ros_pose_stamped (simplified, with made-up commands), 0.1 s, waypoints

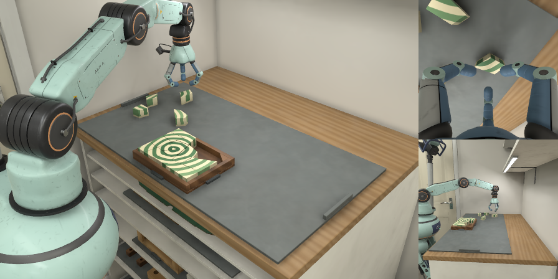R 623 299 958, 0 -1 -100, 99 -13 0, 46, tips 0 -31 133, 27 16 133, -26 15 132. Base. Camera -273 -810 1592, 57 63 -52, 73 -68 -3
pose: {position: {x: 0.6228, y: 0.2989, z: 0.9579}, orientation: {x: 0.753, y: 0.658, z: -0.004, w: 0.001}}
gripper: {position: 0.0457}
thumb: {thumb_x: 0.0000, thumb_y: -0.0311, thumb_z: 0.1326}
index: {index_x: 0.0270, index_y: 0.0156, index_z: 0.1328}
middle: {middle_x: -0.0262, middle_y: 0.0153, middle_z: 0.1324}
base: {forward: 0.0000, left: 0.0000, turn_left: 0.000}

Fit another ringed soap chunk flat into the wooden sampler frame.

pose: {position: {x: 0.6246, y: 0.3018, z: 0.9557}, orientation: {x: 0.749, y: 0.662, z: 0.000, w: 0.002}}
gripper: {position: 0.0458}
thumb: {thumb_x: 0.0000, thumb_y: -0.0313, thumb_z: 0.1325}
index: {index_x: 0.0270, index_y: 0.0157, index_z: 0.1327}
middle: {middle_x: -0.0262, middle_y: 0.0156, middle_z: 0.1323}
